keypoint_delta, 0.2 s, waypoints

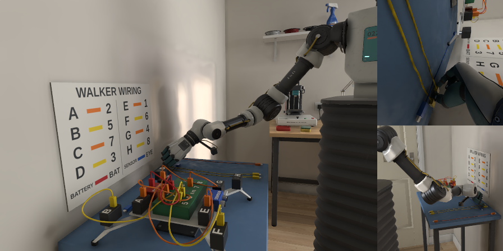R -104 312 864, -68 69 24, -33 0 -94, 5, tips 15 32 124, 15 62 126, 6 43 74, -10 40 66, -21 39 59. Base. Camera 324, -1 16 99, 100 4 0

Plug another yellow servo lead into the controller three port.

R500501500499500496502500505t500505500i500495500m500500500r500500500l500500500 B500500500
